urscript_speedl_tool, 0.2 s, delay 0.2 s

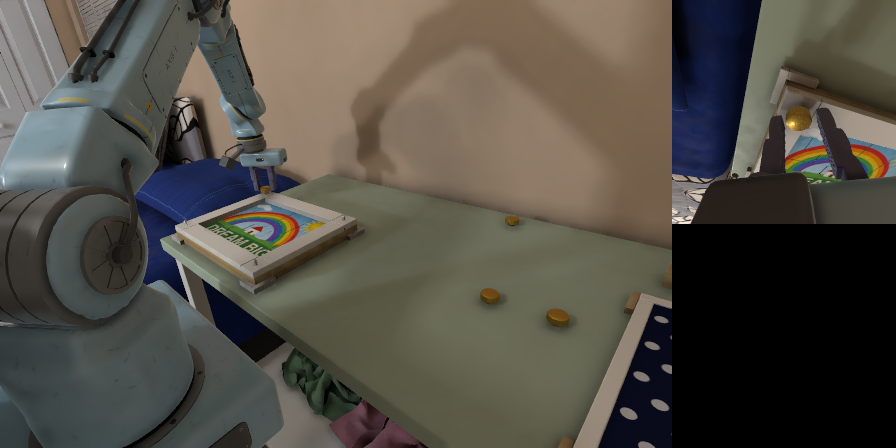R -217 284 872, 0 100 0, 97 0 -23, 31. Base. Camera 341, -4 42 91, 100 10 0

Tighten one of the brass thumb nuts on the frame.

speedl(in_tool([-0.025, 0.005, 0.000, 0.00, 0.00, -2.11]), a=5)
rq_move(147)
set_base([0.000, 0.000, 0.00])
